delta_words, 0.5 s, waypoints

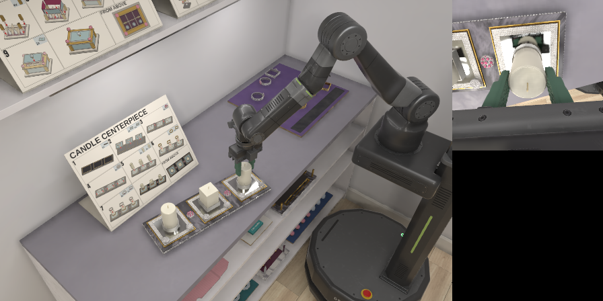R 60 1006 981, 0 100 0, 80 0 60, 47. Base. Camera 1107, 0 68 73, 100 1 0

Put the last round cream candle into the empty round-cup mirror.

R down 1 away 1 open 19 B500500500
